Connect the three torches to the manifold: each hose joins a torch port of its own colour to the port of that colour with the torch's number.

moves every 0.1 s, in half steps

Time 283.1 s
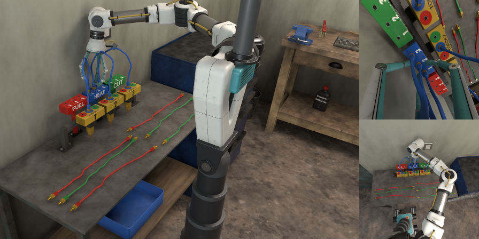C532 R418683608492599487494486401040t500474699i523513700m477513700e515598607

R510412498503476503500e507462503
R507384496503468503500e510454500
R507364494503466503500e509444496
R505350495501474504500e498440492
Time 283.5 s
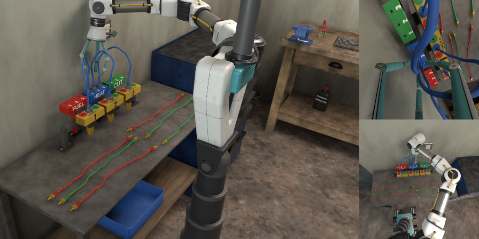C532 R419667608492599487509488401040t500474699i523513700m477513700e517591607

R507344494500484502500e497436488
R521348485500502500500e515436494
R546358475499518496500e538440504
R580392457499540494500e575450522
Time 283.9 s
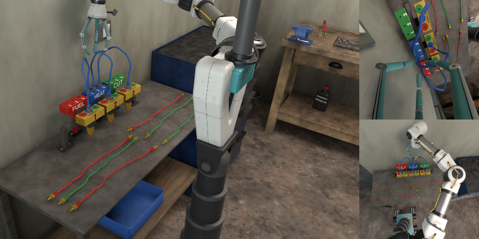C532 R421644607492599487512488402040t500474699i523513700m477513700e519580606

R610430445496556493500e604464533
R631474437496570491500e622480539
R639506435493580489500
R629546437493590487500
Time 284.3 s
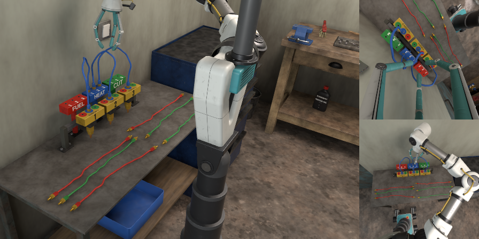C532 R440636599491599488478487403040t500474699i523513700m477513700e537575612

R613580447493598487500
R589614459493600487500e581540522
R569634470493600487500e562548518
R549646480491596490500e542552515
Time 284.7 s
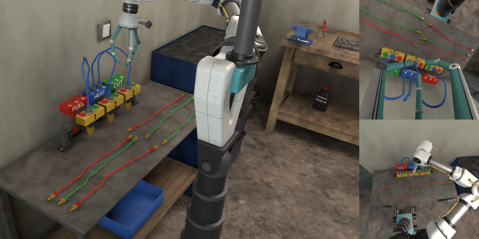C532 R455652592492599490432487428040t500474699i523513700m477513700e551580616

R536652487493592489500e526556513
R527654494494588491500e517556510
R522656497494586491500e508554508
R518656498494582493500
